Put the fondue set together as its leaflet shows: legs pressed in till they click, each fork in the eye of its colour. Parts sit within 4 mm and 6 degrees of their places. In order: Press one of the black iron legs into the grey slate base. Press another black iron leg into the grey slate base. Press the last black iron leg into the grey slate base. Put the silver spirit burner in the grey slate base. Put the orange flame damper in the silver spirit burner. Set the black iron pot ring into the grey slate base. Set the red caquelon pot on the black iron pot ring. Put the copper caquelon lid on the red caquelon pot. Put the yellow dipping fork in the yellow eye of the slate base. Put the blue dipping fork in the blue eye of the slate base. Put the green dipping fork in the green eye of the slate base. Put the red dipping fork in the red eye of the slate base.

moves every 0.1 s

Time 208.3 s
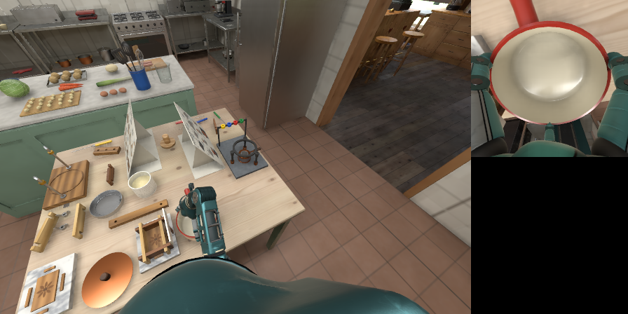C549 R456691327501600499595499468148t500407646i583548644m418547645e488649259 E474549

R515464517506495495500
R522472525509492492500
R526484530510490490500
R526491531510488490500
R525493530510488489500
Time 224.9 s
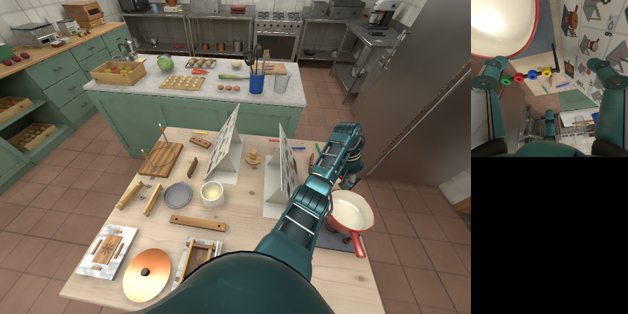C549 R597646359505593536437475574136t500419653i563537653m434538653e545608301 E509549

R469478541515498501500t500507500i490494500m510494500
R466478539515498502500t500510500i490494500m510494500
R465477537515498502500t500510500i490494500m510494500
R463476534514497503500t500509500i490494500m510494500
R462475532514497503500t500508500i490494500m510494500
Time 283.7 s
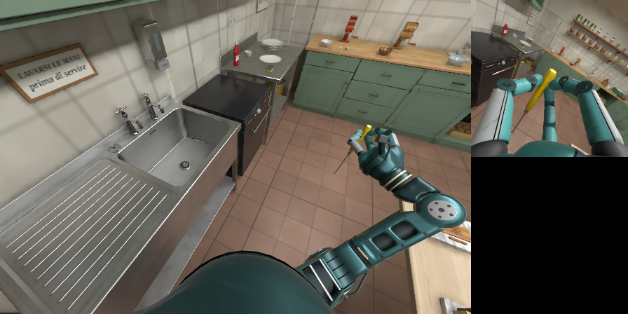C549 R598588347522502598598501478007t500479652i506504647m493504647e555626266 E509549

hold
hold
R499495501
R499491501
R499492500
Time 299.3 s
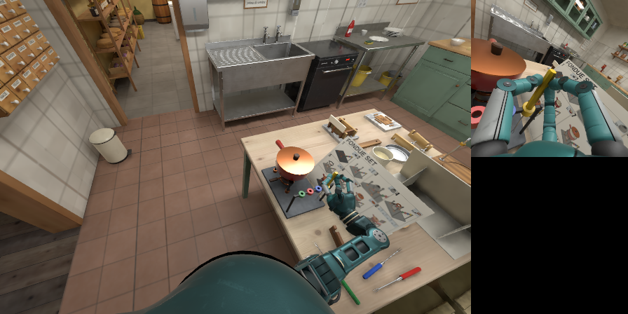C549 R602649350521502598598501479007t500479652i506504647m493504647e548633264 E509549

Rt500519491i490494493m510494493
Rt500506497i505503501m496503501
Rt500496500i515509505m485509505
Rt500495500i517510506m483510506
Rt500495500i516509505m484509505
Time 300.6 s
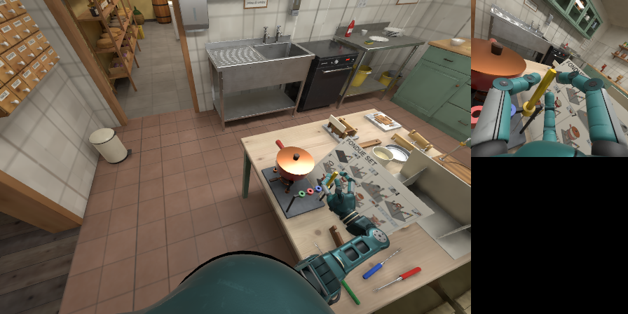C549 R602649349521502598598501479036t500474652i523513653m477513653e548633263 E509549

R495500475
R493500466499500498500
R493501466498499494500
R496505474496498490500
R501508485494498486500
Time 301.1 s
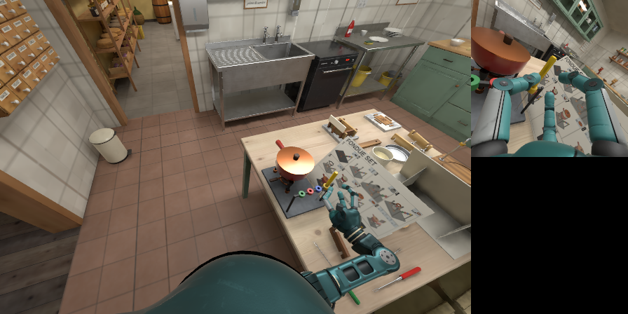C549 R599650335521504598598492480036t500474652i523513653m477513653e542639256 E509549

R503510493493498483500
R504511498492497482500
R505510500492496483500
R505509501492496483500
R505509501492496483500
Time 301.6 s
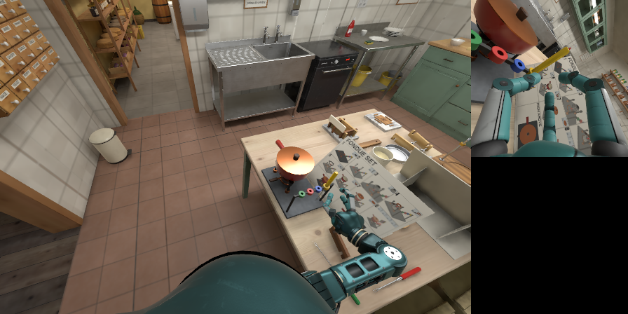C549 R601656333517512598590457490036t500474652i523513653m477513653e544637256 E509549

R504509502492496483500
R504509501491495484500
R504509501491494484500
R505509500491494484500
R505510498491493485500
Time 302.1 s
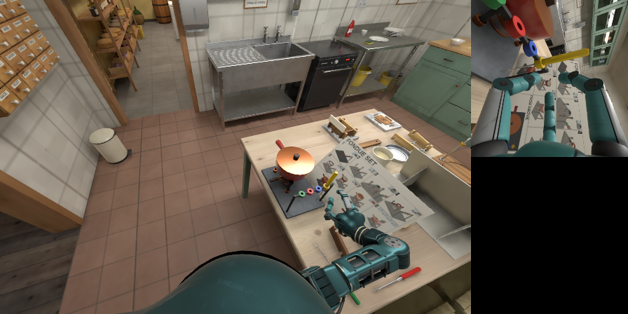C549 R603661333513523597573432507036t500474652i523513653m477513653e546635258 E509549

R506509497491493485500
R506509497491493485500
R506509496490492485500
R506508495489492486500
R506508494489492487500
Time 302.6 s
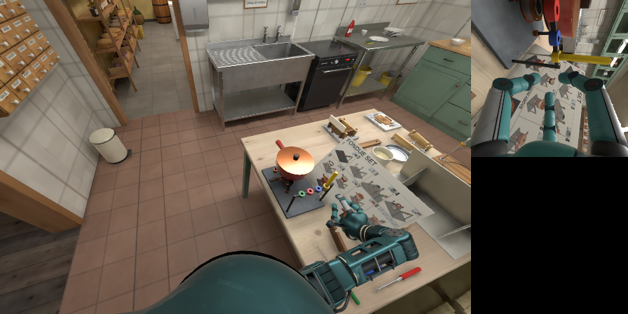C549 R606666331507537593551419529036t500474652i523513653m477513653e549633260 E509549

R507508492490492487500
R507507491489491487500
R508507490489491487500
R508506490488491488500
R508506489488490489500
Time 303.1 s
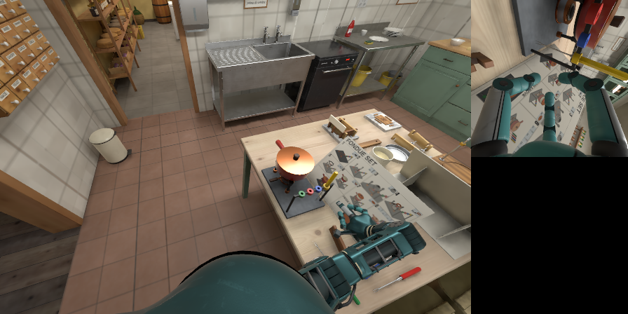C549 R610671326502554584525418552036t500474652i523513653m477513653e552630262 E509549

R508505488487490489500
R509505486487490489500
R509503485487490490500
R509502484487490491500
R509501482486491492500
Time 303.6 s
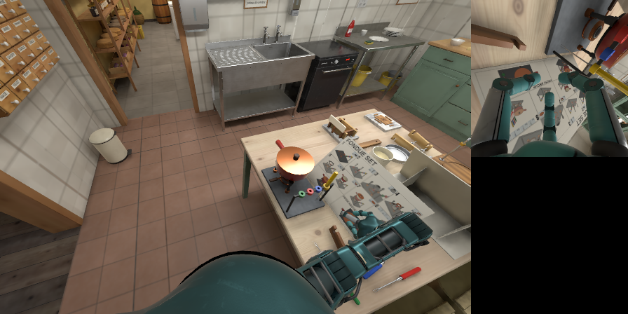C549 R615673317499572569499431572036t500474652i523513653m477513653e555627265 E509549

R509500481485491492500
R510498481485490492500
R510497480485490493500
R510495479484491494500
R510493478484491494500
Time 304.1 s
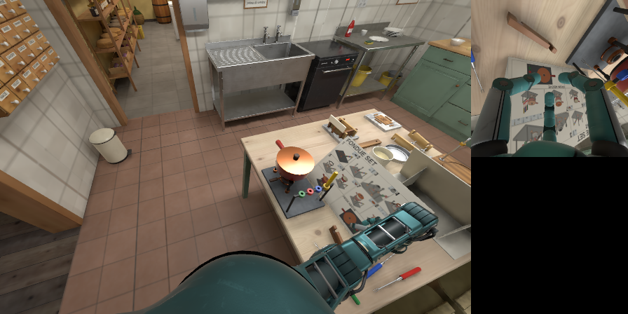C549 R620672306499589546478455586036t500474652i523513653m477513653e557623267 E509549

R509492477484491495500
R510491475483492496500
R510488473483492497500
R510487472482492497500
R512486468482493497500
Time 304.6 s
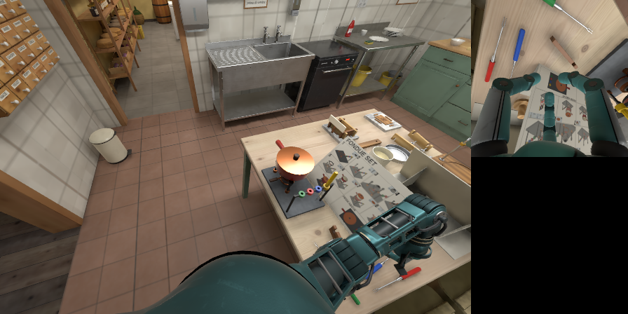C549 R625666290500599517462484591036t500474652i523513653m477513653e560620270 E509549

R514486466483494498500
R514490466487496499500
R514495471491497500500
R509499482
hold
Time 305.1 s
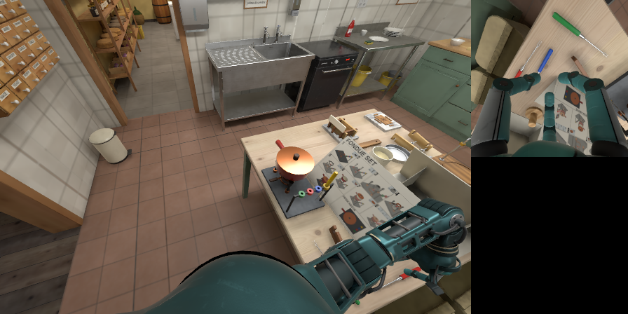C549 R631663276499600500456500590036t500474652i523513653m477513653e563616268 E509549

hold
hold
hold
hold
R500502500
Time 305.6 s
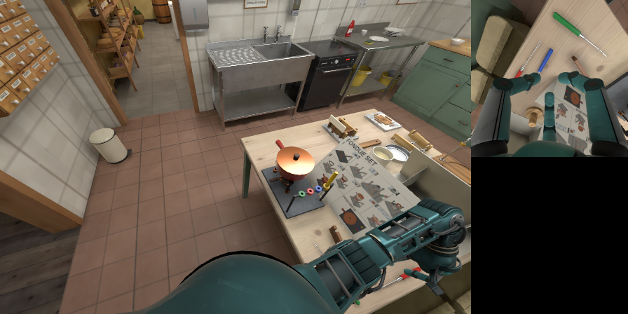C549 R631663276500600500456500590036t500474652i523513653m477513653e564616268 E509549

R500508500e499509500
R499516500e499518500
R499523500e499523500
R500527500e499523500
R501526500e499522500
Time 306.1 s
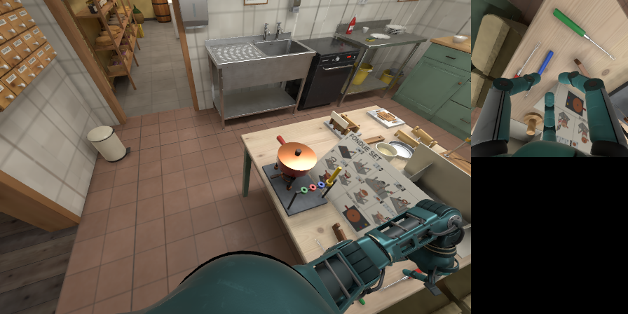C549 R631665276500600500456500590036t500474652i523513653m477513653e563615268 E509549

R500523500e500522500
R500521500e500522500
R500520500e499522500
R500517500e500522500
R500509500e500515500
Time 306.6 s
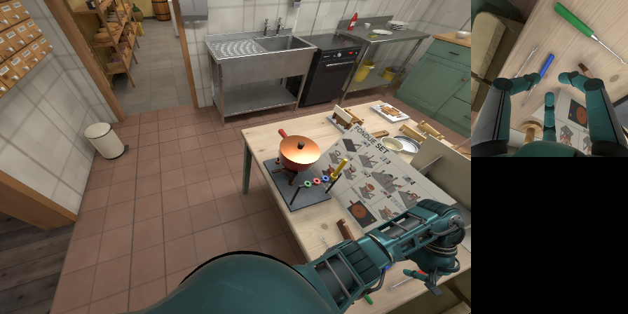C549 R631663276500600500456500590036t500474652i523513653m477513653e563615268 E509549

hold
hold
hold
hold
R500507500
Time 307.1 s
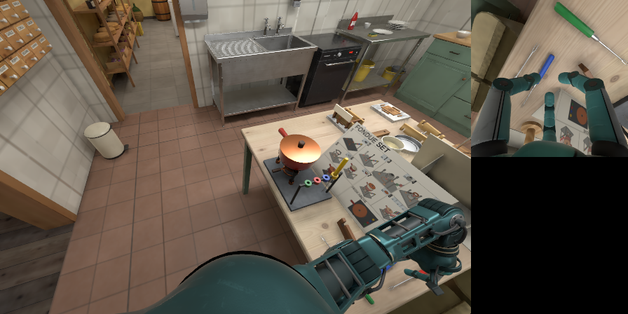C549 R631663276500600500456500590036t500474652i523513653m477513653e563616268 E509549

R500512500
R500514500
R500512500500500499500
R499509500
R499505500
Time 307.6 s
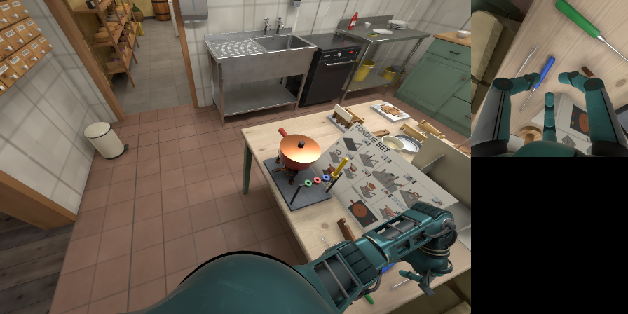C549 R631669276500600500456500590036t500474652i523513653m477513653e563617268 E509549

R500502500
hold
hold
R500515499
R499529499
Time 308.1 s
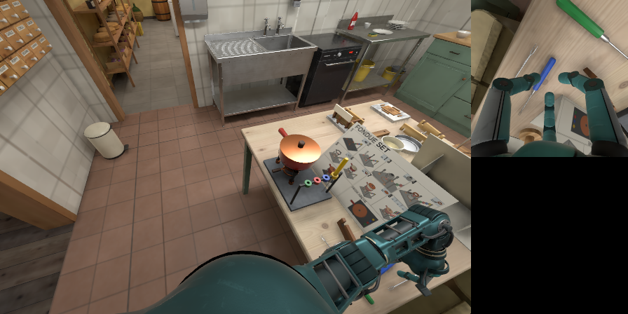C549 R632671276501600500456500590036t500474652i523513653m477513653e562618268 E509549

R498534499500500501500
R500529500
R500524500
R500519500
R500510500
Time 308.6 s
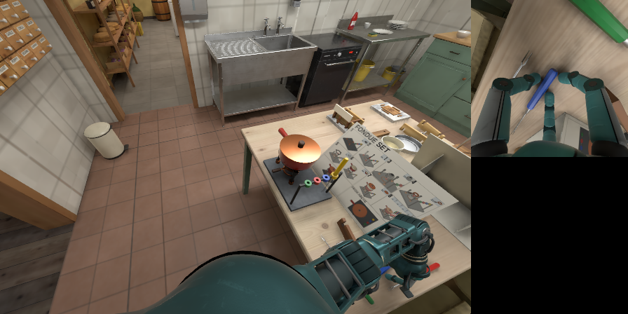C549 R631686276500600500456500590035t500474652i523513653m477513652e563616268 E509549

R500503500
hold
Rt500503500i497498500m502499500
Rt500508500i492496500m507496500
Rt500503499i497498499m503498499
Rt500510496i487492494m514492494
